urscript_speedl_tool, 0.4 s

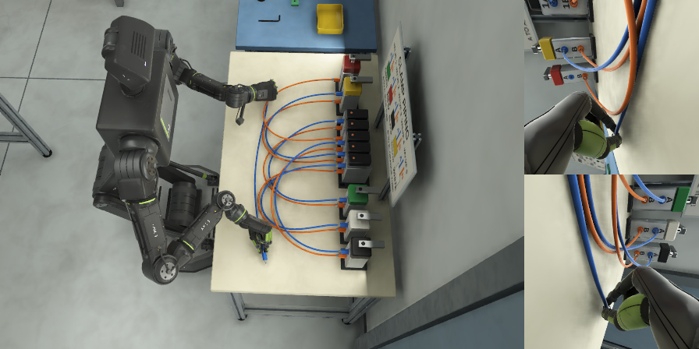R -17 1588 447, 14 62 -78, 99 -4 15, 0, tips 15 38 125, 19 56 127, 6 44 66, -10 40 58, -21 41 53. L 9 1588 1105, 13 62 78, -99 2 15, 0, tips 15 -36 124, 16 -55 126, 7 -44 67, -10 -41 60, -21 -40 54. Base. Camera 1607, -1 91 42, 100 1 0

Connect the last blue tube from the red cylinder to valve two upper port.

speedl(in_tool([-0.017, -0.105, -0.037, 0.24, 0.00, 0.19]), a=5) # right
rq_move(255) # right
set_thumb([-0.002, -0.018, 0.009]) # right
set_index([-0.005, 0.018, 0.009]) # right
set_middle([0.000, 0.003, 0.000]) # right
set_ring([-0.001, 0.006, -0.002]) # right
set_little([0.000, 0.001, -0.003]) # right
speedl(in_tool([-0.022, 0.103, -0.031, -0.14, 0.00, -0.10]), a=5) # left
rq_move(255) # left
set_thumb([0.000, 0.000, 0.000]) # left
set_index([0.000, 0.000, 0.000]) # left
set_middle([0.000, 0.000, 0.000]) # left
set_ring([0.000, 0.000, 0.000]) # left
set_little([-0.001, -0.003, -0.003]) # left
set_base([0.000, 0.000, 0.000])
